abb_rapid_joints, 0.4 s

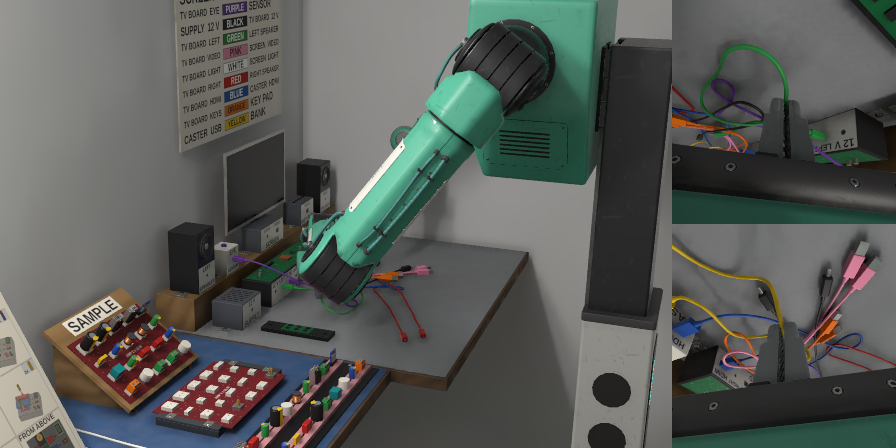R joints 35 74 -68 86 96 -52 -75, 479 -515 107, 7 29 -95, -98 22 0, 3. L joints 35 13 -76 85 33 -50 8, 508 -119 59, 26 -50 -83, 88 47 0, 3. Torso joints 848. Base. Camera -226 1705 803, 34 -89 -29, -93 -36 1
T_ROB_R: MoveAbsJ [35.4,73.6,-67.8,86.4,96.2,-52.5,-75.0], vmax, fine, tool0;
T_ROB_R: g_MoveTo 2.6;
T_ROB_L: MoveAbsJ [35.2,13.0,-75.7,85.0,33.3,-49.6,7.5], vmax, fine, tool0;
T_ROB_L: g_MoveTo 2.7;
Set_torso [848.1];
Set_base [0.0,0.0,0.0];

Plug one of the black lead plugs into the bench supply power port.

T_ROB_R: MoveAbsJ [31.5,77.7,-70.1,88.3,88.5,-46.6,-59.4], vmax, fine, tool0;
T_ROB_R: g_MoveTo 0.0;
T_ROB_L: MoveAbsJ [34.2,18.7,-75.0,90.1,34.1,-47.9,6.2], vmax, fine, tool0;
T_ROB_L: g_MoveTo 0.0;
Set_base [0.1,0.0,0.0];
